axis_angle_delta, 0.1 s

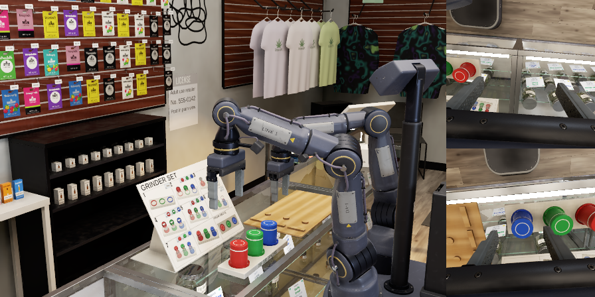R 368 51 202, 0 0 -100, 0 100 0, 68. L 309 472 323, 0 0 -100, 0 100 0, 110. Base. Camera -368 1510 748, 54 -81 -23, -83 -55 0

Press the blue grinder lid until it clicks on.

done
